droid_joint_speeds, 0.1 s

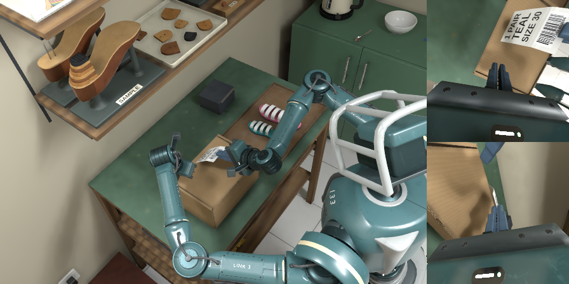R joints 100 11 -99 110 -144 92 14, 514 31 225, 88 1 -48, 48 -1 88, 0. L joints 87 33 -74 73 -82 82 -36, 583 133 190, 10 -41 -91, -97 -25 0, 4. Torso joints 373. Base. Camera -31 607 1250, 45 -45 -77, -78 -62 -9

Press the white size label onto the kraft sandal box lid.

[-0.02, -0.07, -0.01, -0.05, -0.01, 0.02, 0.02, 1.00, 0.00, 0.00, 0.00, 0.00, 0.00, 0.00, 0.00, 0.94, 0.000, 0.000, 0.000, 0.00]
